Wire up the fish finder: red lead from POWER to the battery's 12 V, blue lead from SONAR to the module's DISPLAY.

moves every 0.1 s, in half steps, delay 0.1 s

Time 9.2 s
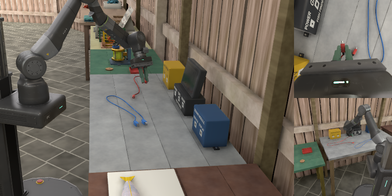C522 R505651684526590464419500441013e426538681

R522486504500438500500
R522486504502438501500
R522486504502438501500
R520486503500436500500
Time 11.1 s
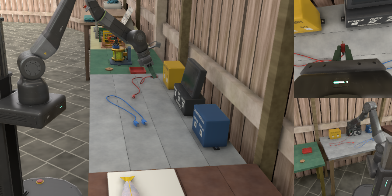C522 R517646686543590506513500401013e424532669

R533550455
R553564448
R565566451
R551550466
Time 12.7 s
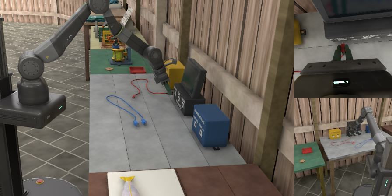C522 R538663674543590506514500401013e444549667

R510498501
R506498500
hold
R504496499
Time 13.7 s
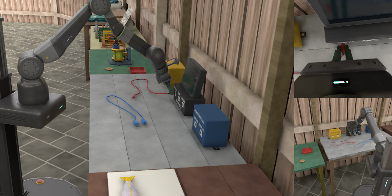C522 R541664675543590506514499401013e446551668

R522498502
R526498503
hold
hold
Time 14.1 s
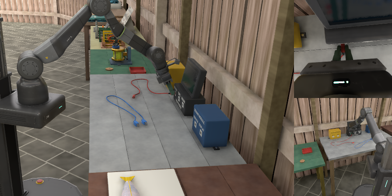C522 R541664675542590506514500401013e446551668

R518498501
R510498501
R502498499501500496500
R496498499501500498500
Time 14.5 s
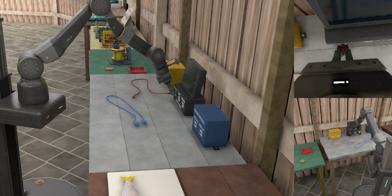C522 R541664675543590506514500401013e446551667

hold
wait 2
R501498498500500500515
hold
hold
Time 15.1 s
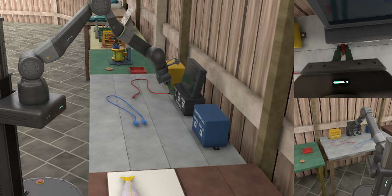C522 R541664675543590506514500401013e446550667

hold
hold
hold
hold
hold
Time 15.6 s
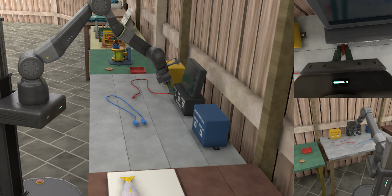C522 R541664675543590506514500401020e446550667

R498498499
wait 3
R488488499500504500500
R475478501500512500500
R447462504500526500500
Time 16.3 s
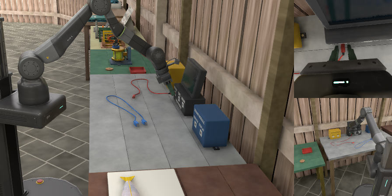C522 R540662675543590505512500401028e443548668

R423454508500542500500
R420464514501556498500
R425488517500564500500
R433504517500566500500
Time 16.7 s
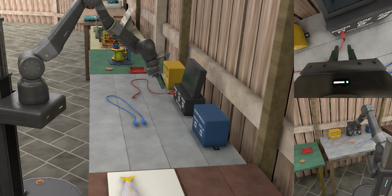C522 R524655677543590490478500402028e433540672

R438510516500566500493
R438512516500568500500
R438512514500568500500
R438512514500566500500
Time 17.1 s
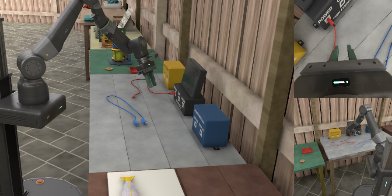C522 R513657681534590473439499421028e430540678

R437512512500566500500
R435512511500566500500
R437512510502566501500
R444510508502560501500
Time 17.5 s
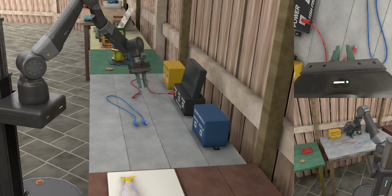C522 R498660684515590458406500466021e429542686

R453508506500550500500
R468506504500532500500
R483502502500516500500
R492500500500508500500
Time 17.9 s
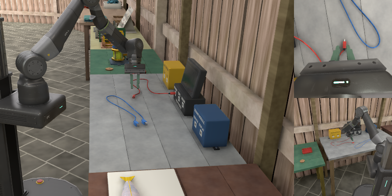C522 R489662686501590456400500497021e429544688

R496498499500502500500
hold
hold
R499504496500502500500
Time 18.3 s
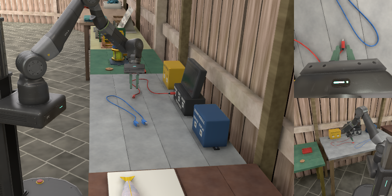C522 R489662686501590456400500499021e429544688

R498512493500504500500
R497526487500508500500
R498536483500510500500
R499536487500508500500
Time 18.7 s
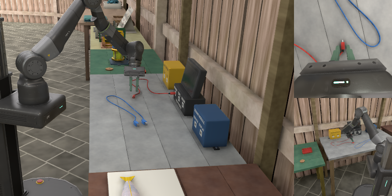C522 R489666684498590456400500503021e431545688

R500532494
R499522498501502498500
R497512497
hold
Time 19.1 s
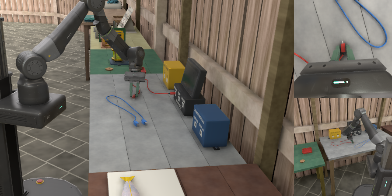C522 R489673683497590456400500506021e435550690

R498500499
R498498499500500500479
hold
hold
hold
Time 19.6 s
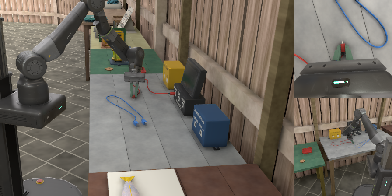C522 R489673683497590456400500506013e435550690

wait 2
R498484499
R499466502500496500500
R507436512502488501500
R514416525500476500500
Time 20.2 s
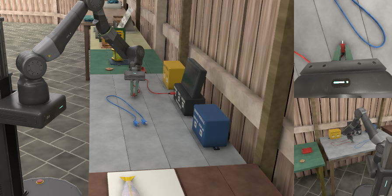C522 R489670683498590456400500505013e433548689

R524428542500460500500
R532456558500446500500
R536482568500438500500
R535496571500436500500
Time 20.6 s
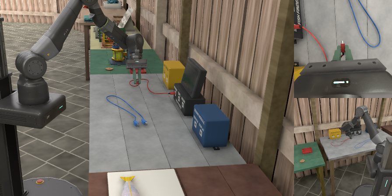C522 R496655694512590458404500471013e426542690

R532500575500434500500
R529500576501434498500
R527502578501434498500
R526502580502436501500
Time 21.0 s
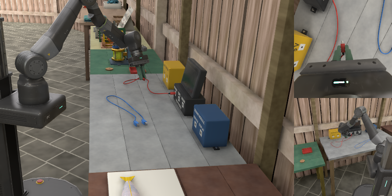C522 R502655709529590467425499433013e424543694

R523500583502436501500
R521500584501434498500
R523504585501434498500
R529508586502436501500
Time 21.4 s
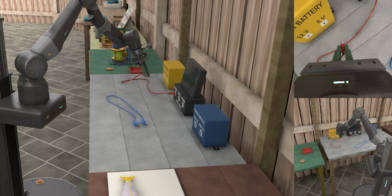C522 R508656727541590484466499406013e423546698

R545522580502444501500
R558530568500454500500
R549528542500470500500
R530516520501484498500
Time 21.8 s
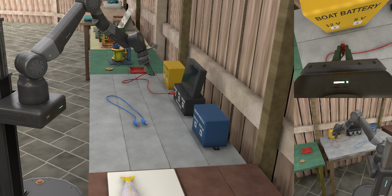C522 R519662746543590504510499401013e430556704

R511504505
R502500501
R498496499
hold
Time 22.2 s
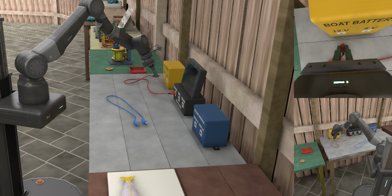C522 R522663747544590506514500401013e431558704

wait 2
R501498498
R506498500
R512498501
R516500502
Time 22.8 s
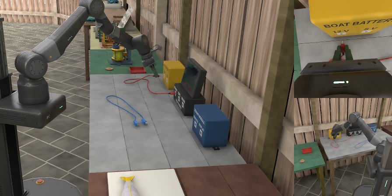C522 R522663747544590506514500401013e432558704

R518500503
R518500503502500501500
R516496502
R515496500
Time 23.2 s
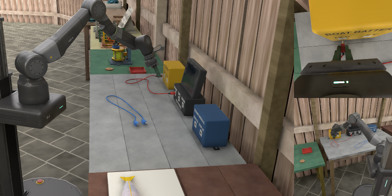C522 R527664748544590507514500401013e435562705

R510498501
R506498500
hold
R504498499
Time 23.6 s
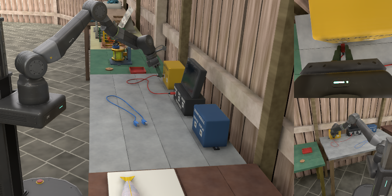C522 R529664749543590506514500401013e435563705

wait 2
R508498500
R512498501
R518498501501500496500
R524498502502500494500
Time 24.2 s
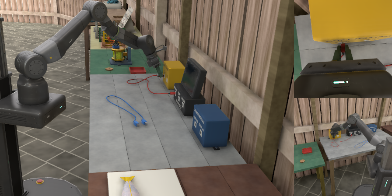C522 R529664749543590506514500401013e436564705

R524500502502500494500
R524500502
hold
R524500504
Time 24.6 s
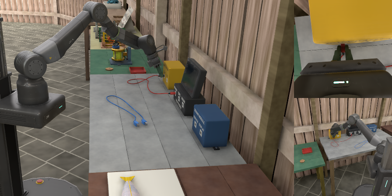C522 R530664749543590506514500401013e437565706

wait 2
R518500503
R510498501501500496500
R502498499
R498498499502500499500
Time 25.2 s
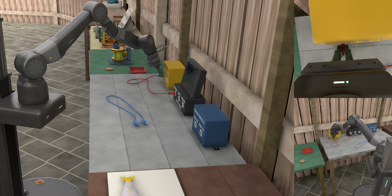C522 R530664749543590506514499401013e436564705

R497498497
hold
hold
R501498498
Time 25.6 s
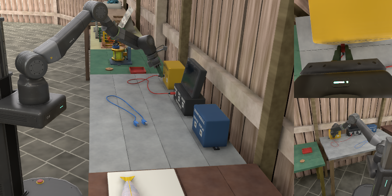C522 R530664749543590507514500401013e436564705

R501498498500500500515
hold
R500498500
hold
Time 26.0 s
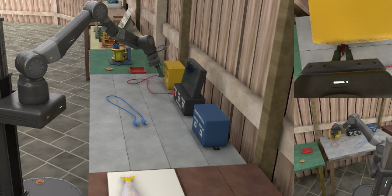C522 R530664749543590507514500401025e436564705

hold
hold
R492490492500502500500
R483480477500506500500
R466462447500512500500
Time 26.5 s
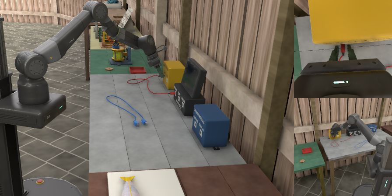C522 R530663748543590506514500401028e436563705

R453452419500518500500
R454458394500524500500
R464478380498530499500
R474496375498532499500
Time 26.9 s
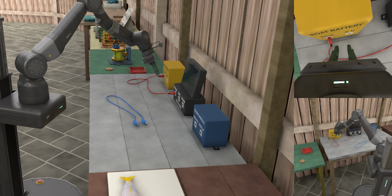C522 R522655733544590501501501400028e430549696

R477504376500530500493
R479506376500530500500
R481506377500532500500
R481506377499532502500
